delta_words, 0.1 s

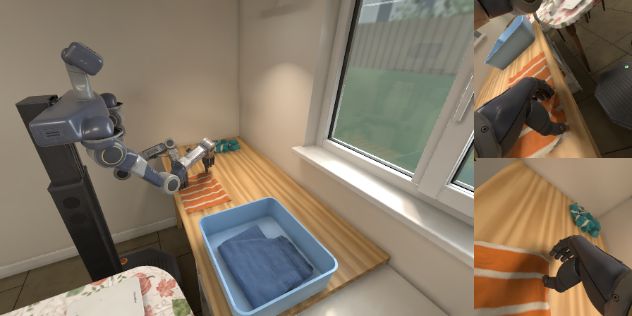R -190 690 1181, 0 100 0, -15 0 99, 46, tips 15 16 124, 21 77 125, 4 77 125, -13 78 122, -28 80 109. L -342 726 1061, 0 100 0, -48 0 88, 68, tips 15 -5 124, 21 -88 125, 4 -88 125, -13 -89 122, -28 -90 109. Base. Camera 1542, 0 46 89, 100 0 0

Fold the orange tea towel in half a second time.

R right 0 open 1t500500500i500500500m500500499l499499500 L left 1 down 3 away 1 tipaway 0 open 11t500508500i500490500m500489500r500492500l500492497 B500500500
